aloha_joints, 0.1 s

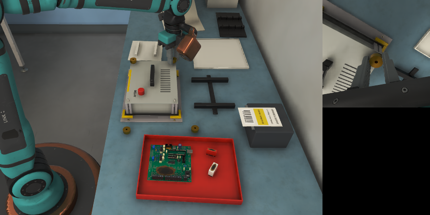R joints -40 3 106 0 72 81, 530 389 75, 0 0 -100, 66 76 0, 23. Camera 582 -466 671, -8 70 -70, 99 11 0
[-0.693, 0.044, 1.843, -0.003, 1.250, 1.409, 0.21]

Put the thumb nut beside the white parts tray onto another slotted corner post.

[-0.694, 0.046, 1.843, -0.004, 1.250, 2.039, 0.00]
